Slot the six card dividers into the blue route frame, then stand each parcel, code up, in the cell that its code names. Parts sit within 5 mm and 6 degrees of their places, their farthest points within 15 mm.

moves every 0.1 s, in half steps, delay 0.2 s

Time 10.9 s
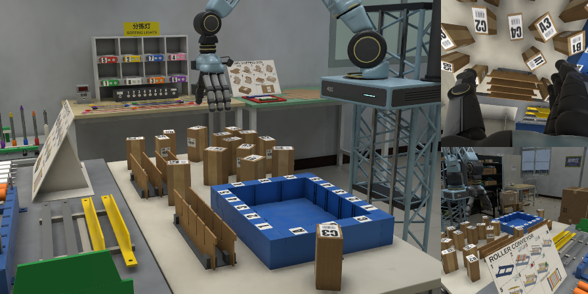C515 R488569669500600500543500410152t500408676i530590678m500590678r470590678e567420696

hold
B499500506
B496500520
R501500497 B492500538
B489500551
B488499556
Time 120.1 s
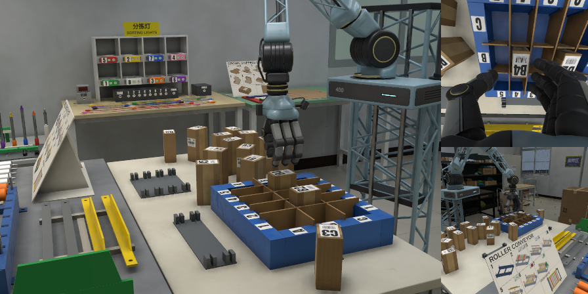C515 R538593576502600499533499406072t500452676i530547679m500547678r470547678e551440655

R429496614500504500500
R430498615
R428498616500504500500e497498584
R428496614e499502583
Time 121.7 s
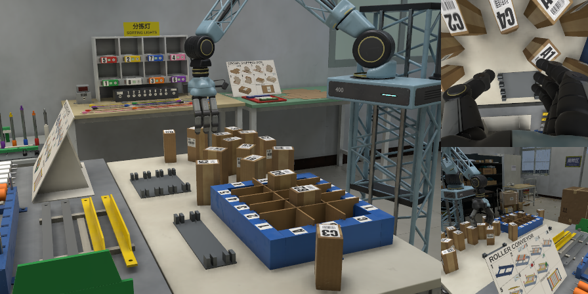C515 R481589666502600499523499403081t500447676i530551679m500551678r470551678e551445719

R429498614501504502500e496538549
R429500614501504502500e493540544
R431500613501504502500e491544540
R432502610503504501500e487548538
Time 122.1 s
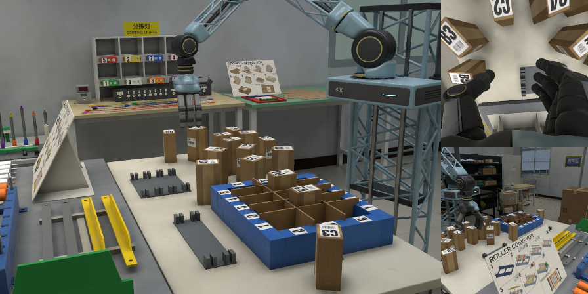C515 R465589692501600499520499402081t500447676i530551679m500551678r470552678e550453731

R436504601503504501500
R444506589
R455506572502502504500
R466508553502502504500
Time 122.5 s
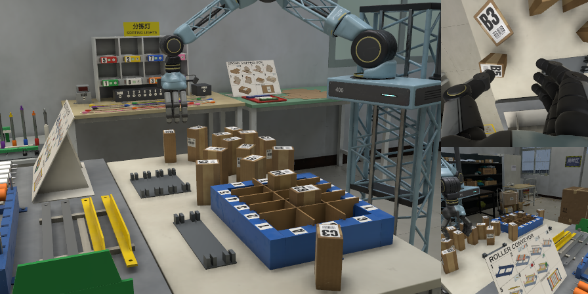C515 R451589715501600499518499402081t500447676i530551679m500551678r470552678e548463739

R479514533501502502500
R489524514
R497528504
R502526499
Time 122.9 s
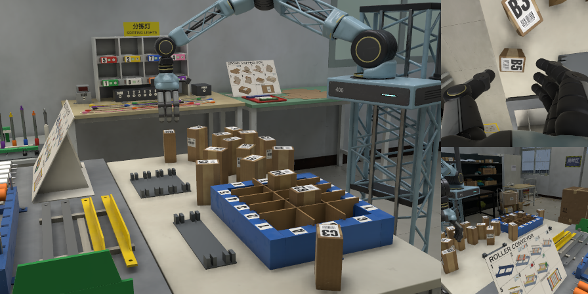C515 R444591727500600500516499401081t500447676i530551679m500551678r470552678e545470742

R500516500
R500508500
hold
hold
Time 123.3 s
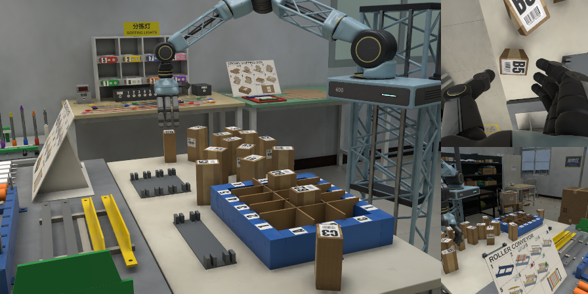C515 R443596728500600500516500401081t500447676i530551679m500551678r470552678e544473742

hold
R500510500
R501522502501500502500
R503536501e496520509
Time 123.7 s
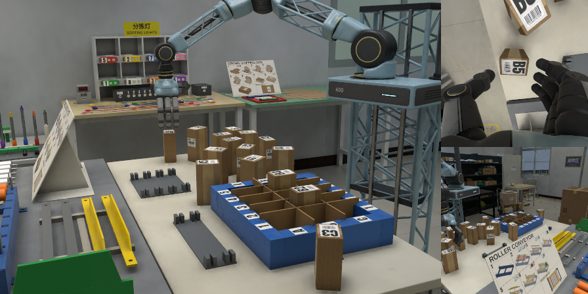C515 R443597728500600500516500401081t500447676i530551679m500551678r470552678e544473742

R503542501
R500546500
R499540498t500502500i500499500m500498500r500498500
R502532499t500505500i500495500m500495500r500495500
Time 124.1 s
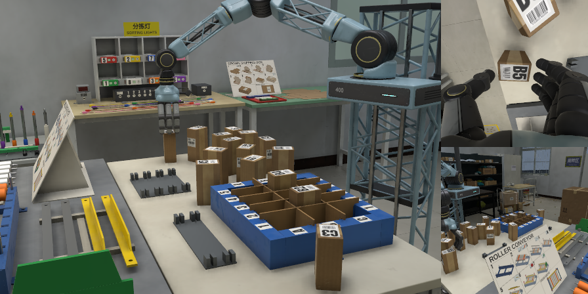C515 R443604728500600500516500401081t500447676i530551679m500551678r470552678e542476743

R503520501
R500508500t500505500i500495500m500495500r500495500
Rt500505500i500495500m500495500r500495500
R500500500t500500501i500495500m500495500r500495500
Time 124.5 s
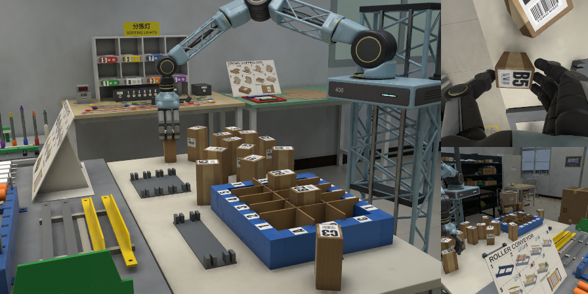C515 R443610728499600500516500401073t500450676i530547679m500547678r470547678e541480743

Rt500502500i500499500m500499500r500499500
Rt500506499i500498499m500497499r500499499
Rt500511498i500497499m500496499r500498499
Ri500496499m500495499
R502500499t500511499i500494499m500493499r500496500
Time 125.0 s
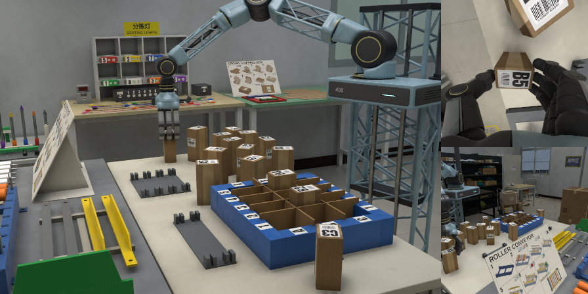C515 R443610728499600500516500401070t500452676i530545678m500546678r470543677e541480743

Ri500493499m500492499
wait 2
R500486500r500499500
R499468498
R502436495500502500500
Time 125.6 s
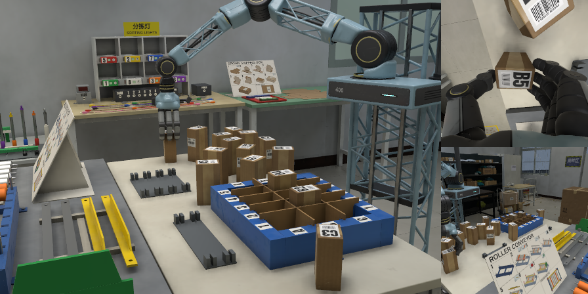C515 R443610728499600500516500401068t500454676i530544678m500545678r470540678e541480743

R508408489500504500500
R517388476500508500500e535426489
R529382459500512500500e540416482
R538390438500516500500e541410470
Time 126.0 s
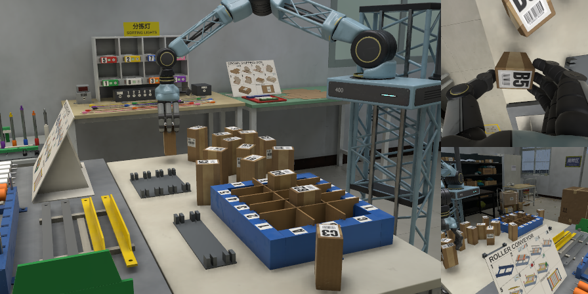C515 R444599727499600500515500401068t500454676i530544678m500545678r470540678e544473742

R549404420502522499500e539410458
R559424403502526499500
R566442395501528497500
R571458391499530498500
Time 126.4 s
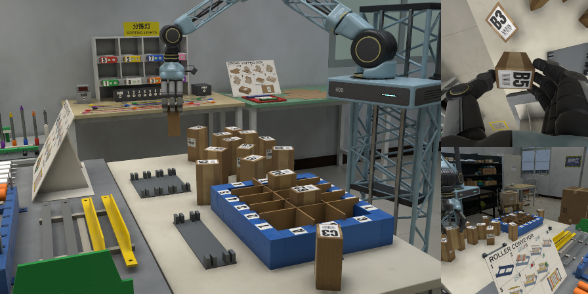C515 R451577716498600501503501400068t500454676i530544678m500545678r470540678e552454737

R572472388499532498500
R572484386501532497500e524446437
R574490385501530497500e521454436
R574494385500530500500e521458436
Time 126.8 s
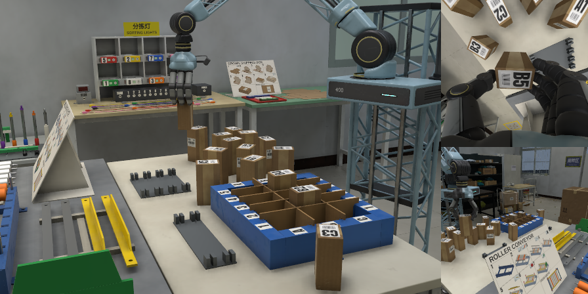C515 R465568694499600502482501402068t500454676i530544678m500545678r470540678e560438723

R575494386500532500500
R572494386499532498500
R572496386501532497500
R572496386501532497500
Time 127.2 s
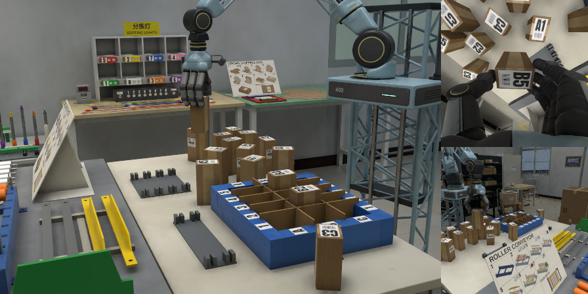C515 R481567670499600503460502408068t500454676i530544678m500545678r470540678e565429709

R574494385499532498500e517478436
R572494386499530498500e515482441
R573496387499530498500e513484437
R572496386502532499500e516486434
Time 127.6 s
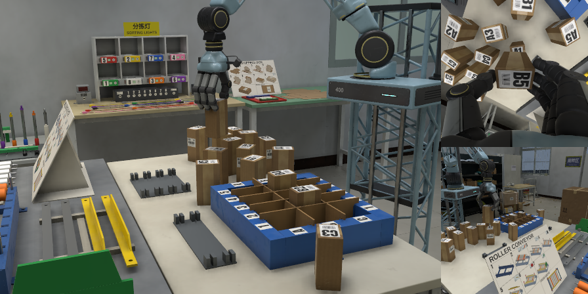C515 R496566646501600503440503420068t500454676i530544678m500545678r470540678e569423694

R575496386502532499500
R573498387499532498500
R572498388499530498500
R570500389499530498500
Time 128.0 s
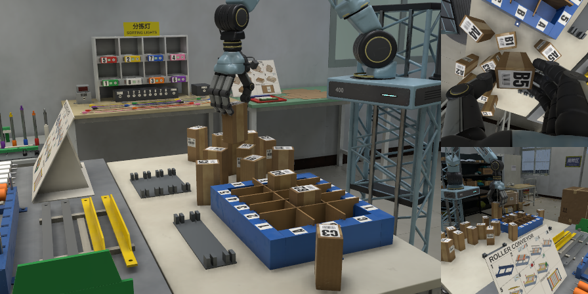C515 R511565623502600504424504436068t500454676i530544678m500545678r470540678e572420680

R566500395499528498500
R557502409499526498500e503504452
R547504425499522498500e499506458
R537508444500516500500e499506467
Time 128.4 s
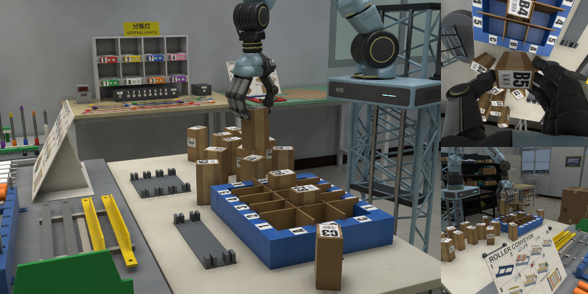C515 R526566600504600503412505453068t500454676i530544678m500545678r470540678e575419666

R528510457500512500500
R517518476
R506526490
R502528499
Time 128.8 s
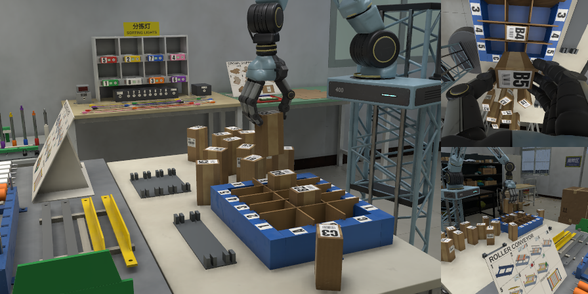C515 R534567587504600504406505465068t500454676i530544678m500545678r470540678e575420659

R500520500
R500510500
hold
hold
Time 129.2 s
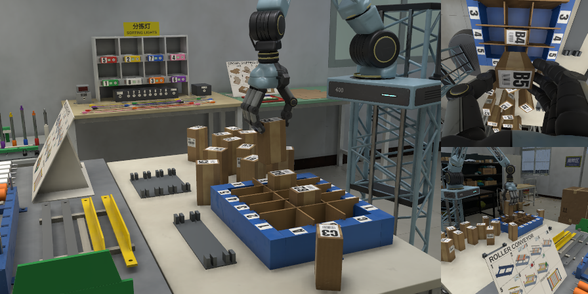C515 R535572586505600503406506466068t500454676i530544678m500545678r470540678e572423656

hold
R501512502498502501500
R501530502
R503556501
R502576499
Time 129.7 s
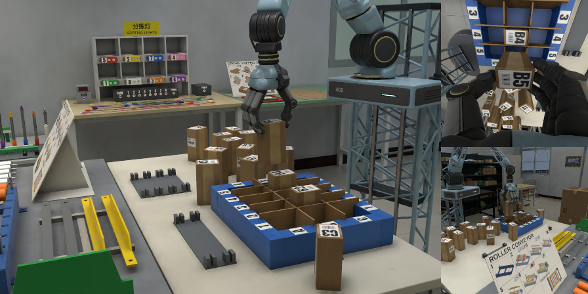C515 R535574586504600503406505466068t500454676i530544678m500545678r470541678e572423656

R500588500
R500590500
R500582500e459546467
R500572500
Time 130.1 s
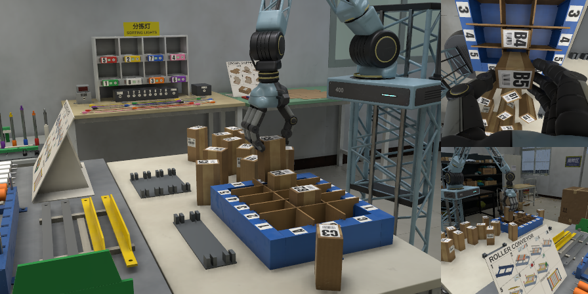C515 R535588586505600502406505467068t500454676i530544678m500545678r470541678e565430650

R501554502
R503540501
R500526500
R500518500
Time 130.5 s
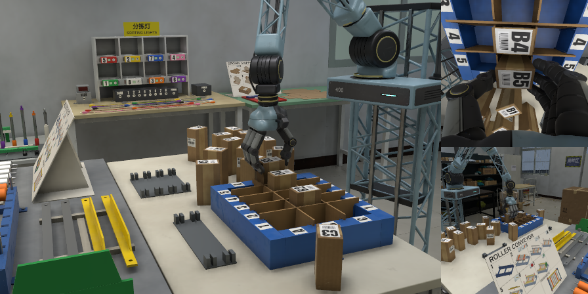C515 R535604586505600503406505467068t500454676i530544678m500545678r470541678e557439643

R500508500
R501502502
hold
hold
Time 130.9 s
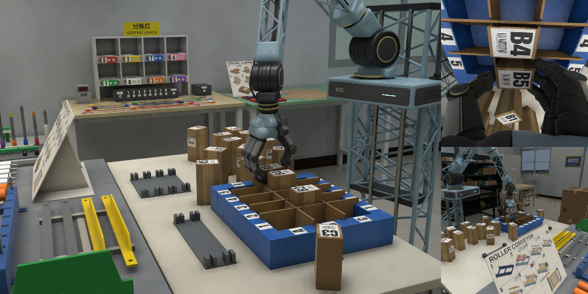C515 R535608586505600502406505467068t500454676i530544678m500545678r470541678e556441641

R500500500t500508499i500496500m500494500
R500502500t500503500i500499500m500498500
Rt500499500i500501500m500501500r500501500
hold
Rt500499500i500501500m500501500r500502500
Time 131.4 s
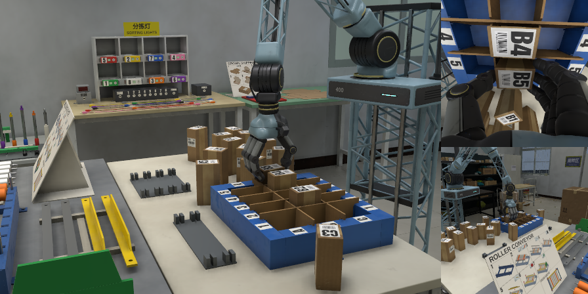C515 R535609586504600502406505467069t500454676i530545678m500546678r470541678e556441640

Ri500501500m500501500r500502500
Rt500498500i500502500m500502500r500503500
R499498498i500502500m500502500
R500484500
